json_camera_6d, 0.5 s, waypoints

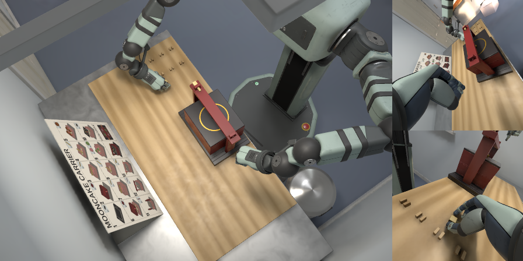R -122 -193 1477, 35 1 94, 67 69 -26, 12, tips 13 23 104, 13 57 105, 6 37 63, -8 34 56. L 156 92 1140, 2 34 94, 87 46 -19, 0, tips 18 -37 68, 14 -40 105, 6 -37 62, -9 -34 56. Base. Camera 1351, -3 -33 -94
{"right": {"position": [-0.122, -0.193, 1.477], "rotation": [0.652, -0.721, -0.235, 0.672, 0.693, -0.260], "gripper": 0.012, "thumb": [0.013, 0.023, 0.104], "index": [0.013, 0.057, 0.105], "middle": [0.006, 0.037, 0.063], "ring": [-0.008, 0.034, 0.056]}, "left": {"position": [0.156, 0.092, 1.140], "rotation": [0.493, -0.823, 0.283, 0.870, 0.457, -0.187], "gripper": 0.000, "thumb": [0.018, -0.037, 0.068], "index": [0.014, -0.040, 0.105], "middle": [0.006, -0.037, 0.062], "ring": [-0.009, -0.034, 0.056]}, "base": [0.000, 0.000, 0.000]}

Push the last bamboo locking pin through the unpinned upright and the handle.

{"right": {"position": [-0.122, -0.193, 1.477], "rotation": [0.650, -0.725, -0.227, 0.676, 0.688, -0.263], "gripper": 0.004, "thumb": [0.013, 0.027, 0.104], "index": [0.013, 0.050, 0.105], "middle": [0.005, 0.036, 0.062], "ring": [-0.008, 0.034, 0.055]}, "left": {"position": [0.156, 0.092, 1.140], "rotation": [0.493, -0.823, 0.282, 0.870, 0.456, -0.187], "gripper": 0.000, "thumb": [0.018, -0.038, 0.068], "index": [0.014, -0.041, 0.105], "middle": [0.006, -0.037, 0.062], "ring": [-0.009, -0.033, 0.056]}, "base": [0.000, 0.000, 0.001]}
